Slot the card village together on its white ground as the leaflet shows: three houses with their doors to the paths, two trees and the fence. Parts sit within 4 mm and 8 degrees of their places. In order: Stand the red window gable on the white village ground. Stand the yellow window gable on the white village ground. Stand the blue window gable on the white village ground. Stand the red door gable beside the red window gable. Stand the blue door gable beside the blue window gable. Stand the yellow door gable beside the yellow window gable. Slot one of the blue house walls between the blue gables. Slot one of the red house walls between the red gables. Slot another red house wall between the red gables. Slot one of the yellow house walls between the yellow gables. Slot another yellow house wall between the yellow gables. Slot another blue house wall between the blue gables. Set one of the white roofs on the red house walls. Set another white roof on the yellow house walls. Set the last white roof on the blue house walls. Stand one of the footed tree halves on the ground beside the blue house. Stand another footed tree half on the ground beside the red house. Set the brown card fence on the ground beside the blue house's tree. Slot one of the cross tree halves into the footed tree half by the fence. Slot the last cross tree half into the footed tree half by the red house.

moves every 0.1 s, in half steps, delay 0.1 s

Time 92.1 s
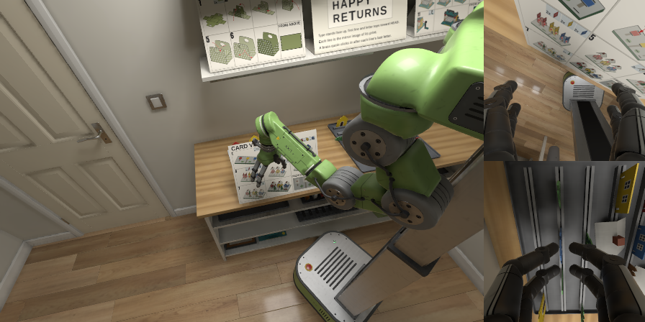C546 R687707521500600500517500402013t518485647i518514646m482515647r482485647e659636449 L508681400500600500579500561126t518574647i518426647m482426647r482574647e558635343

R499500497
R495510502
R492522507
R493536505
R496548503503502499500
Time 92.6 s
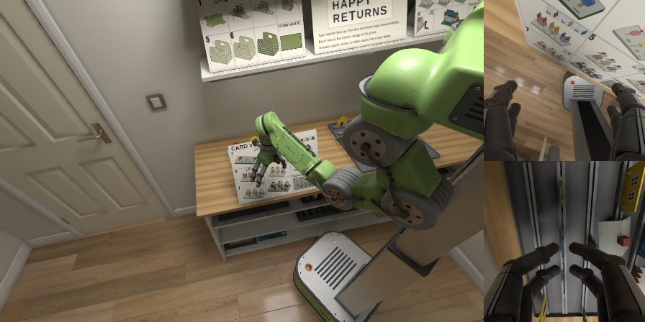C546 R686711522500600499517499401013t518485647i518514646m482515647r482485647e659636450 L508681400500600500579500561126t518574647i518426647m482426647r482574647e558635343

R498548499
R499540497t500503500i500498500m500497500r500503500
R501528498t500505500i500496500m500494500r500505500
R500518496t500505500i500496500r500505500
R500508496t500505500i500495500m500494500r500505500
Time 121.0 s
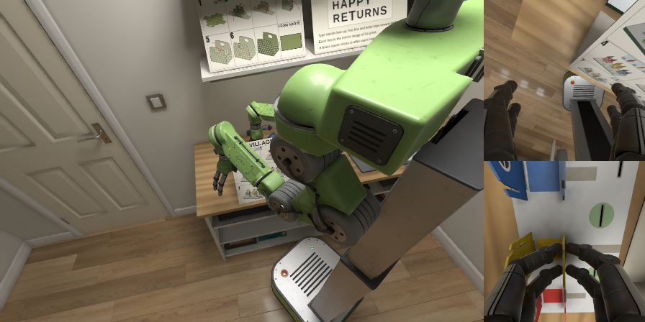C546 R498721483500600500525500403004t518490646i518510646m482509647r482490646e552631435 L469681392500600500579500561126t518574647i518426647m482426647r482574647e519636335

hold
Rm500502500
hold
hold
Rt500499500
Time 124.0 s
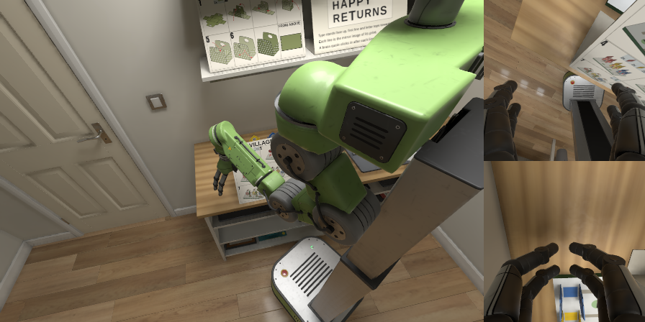C546 R569707510499600499522500402014t518485646i518515646m482515647r482485647e588640436 L470681392500600500579500561126t518574647i518426647m482426647r482574647e519636335

R609502506
R609504502
R609502498501502498500
R607502492
R607502488500502500500
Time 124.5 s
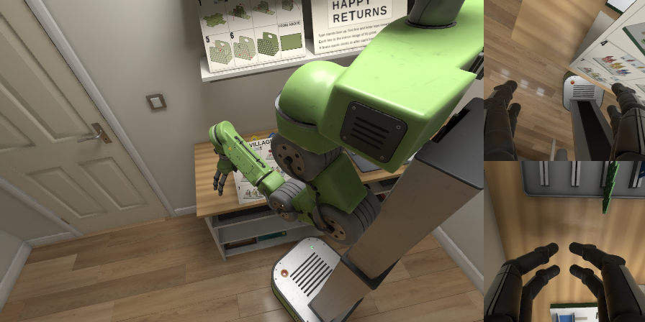C546 R598708511499600500521500402014t518485646i518515646m482515647r482485647e600641435 L470681392500600500579500561126t518574647i518426647m482426647r482574647e519636335

R608502483500502500500
R606502478
R606502473499502497500
R605502471
R603502465501502498500
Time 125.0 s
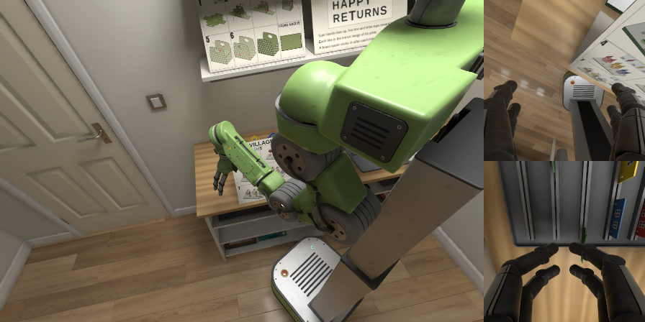C546 R628709506499600500519500402014t518485646i518515646m482515647r482485647e610642432 L470681392500600500579500561126t518574647i518426647m482426647r482574647e519636335

R601502460
R601502457
R600500455499502497500
R599500452
R598502449
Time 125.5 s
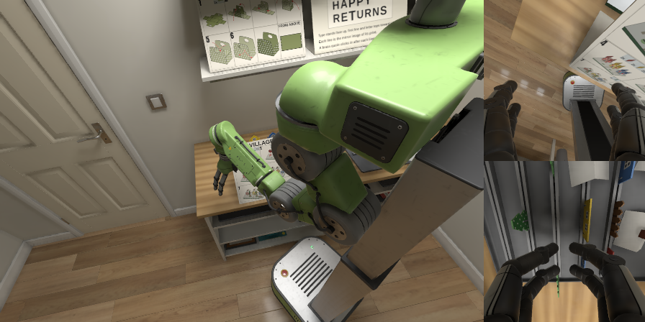C546 R655710496500600500518500402014t518485646i518515646m482515647r482485647e619642428 L470681392500600500579500561126t518574647i518426647m482426647r482574647e519636335

R594502445
R590502443500502500500
R582502445
R573504450
R559510456
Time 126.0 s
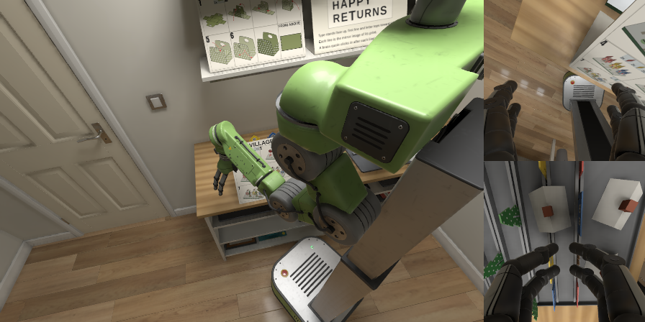C546 R680711482499600500517500401014t518485646i518515646m482515647r482485647e629641424 L470681392500600500579500561126t518574647i518426647m482426647r482574647e519636336

R544518466
R527520478
R513520489
R503512495501500498500
hold
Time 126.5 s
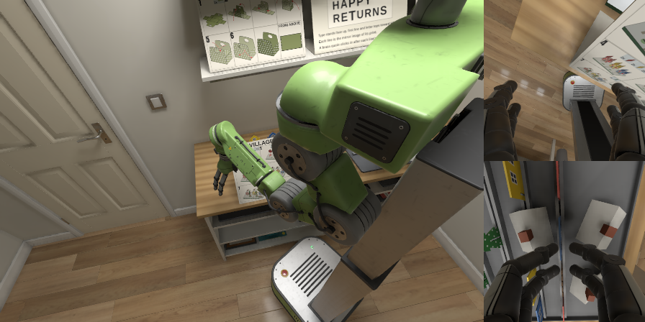C546 R689717475499600500517500401014t518485646i518515646m482515647r482485647e634641423 L470681392500600500579500561126t518574647i518426647m482426647r482574647e519636336

hold
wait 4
R498498499
hold
hold
hold
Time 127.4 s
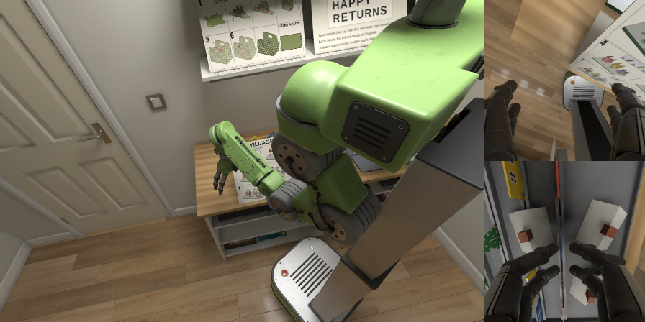C546 R688717475500600500517500401014t518485646i518515646m482515647r482485647e634642422 L470681392500600500579500561126t518574647i518426647m482426647r482574647e519636336

R493508501
R486520506
R488530505
R495532502t500502500i500498500m500497500r500503500
R498526499t500504500i500496500m500495500r500505500
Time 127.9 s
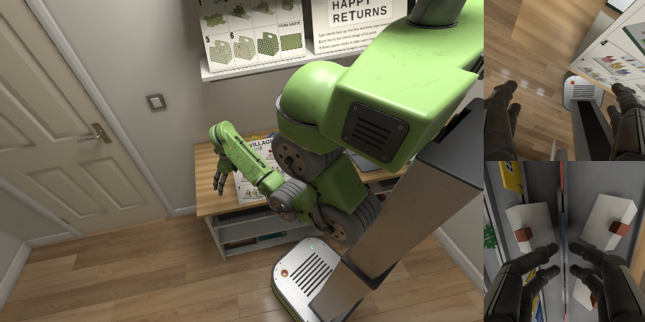C546 R686722477500600500517500401014t518485646i518515646m482515647r482485647e633643423 L470681392500600500579500561126t518574647i518426647m482426647r482574647e519636336

R499518497501500498500i500496500m500495500r500505500
R499508497t500504500i500495500m500494500r500505500
Rt500504500i500495500m500494500r500505500
R499498497t500504500i500495500m500494500r500505500
Rt500504500i500495500r500504500
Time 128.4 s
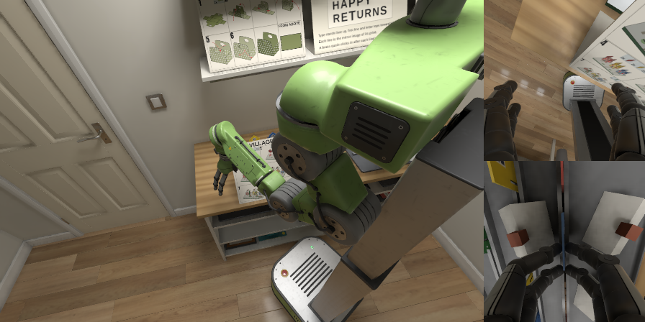C546 R686725477500600500517500401001t518491646i518508647m482507647r482492647e634643423 L470681392500600500579500561126t518574647i518426647m482426647r482574647e519636336

Rt500501499i500497498m500496498r500504498
Rt500506497i500490495m500489494r500511494
Rt500511494i500483491m500482490r500518490
R501498498t500513494i500482491m500480489r500520490
R501494498i500482491r500519490
R499482497
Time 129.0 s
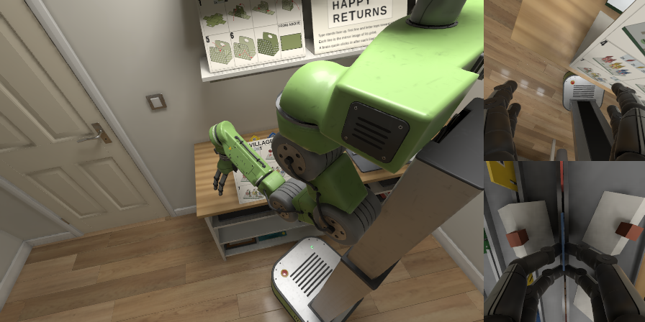C546 R686726477500600500517500401000t518493646i518506646m482505646r482495646e634643423 L470681392500600500579500561126t518574647i518426647m482426647r482574647e519636336

R499464497
R499444497
R496430500
R476422508
R452424518499502502500
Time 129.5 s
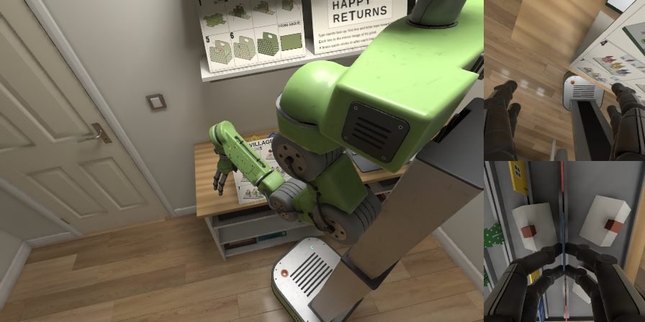C546 R686715477501600501517500401000t518493646i518506646m482505646r482495646e632642422 L470681392500600500579500561126t518574647i518426647m482426647r482574647e519636336

R427444528499514502500
R409466537499524502500
R399484538499530502500
R396494537499532502500
R395498534499532502500
